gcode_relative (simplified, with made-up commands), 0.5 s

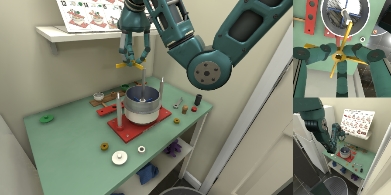R 405 131 1090, -1 -3 -100, -99 13 0, 18, tips 0 -19 152, 9 5 151, -19 11 152. Base. Camera 1 360 1237, 68 -50 -53, -55 -83 6

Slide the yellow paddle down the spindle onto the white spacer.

G91 G1 X0.1 Y-45.0 Z-1.4 A1.5 B-0.4 C1.4 S2.8
M100 (thumb) 0.0 0.9 -0.2
M100 (index) 0.1 1.1 0.1
M100 (middle) 1.0 0.5 0.0
